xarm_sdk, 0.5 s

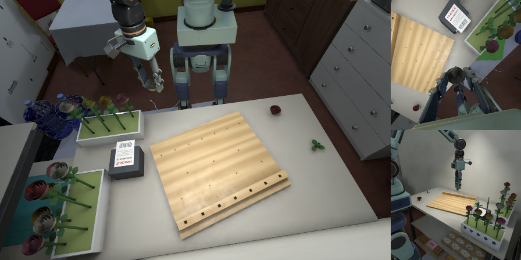R 432 -178 1088, 0 0 -100, -48 -88 0, 47. Base. Camera 904 -18 1524, -53 -3 -85, 2 100 -5
arm.set_servo_cartesian([432.0, -177.5, 1087.7, -180.0, -0.2, -28.5])
arm.set_gripper_position(288)
base.move(0.0, 0.0, 0.0)

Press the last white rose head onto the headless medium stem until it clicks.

arm.set_servo_cartesian([446.5, -295.4, 1122.3, -180.1, -0.3, -26.5])
arm.set_gripper_position(266)
base.move(-0.2, -0.2, 0.0)
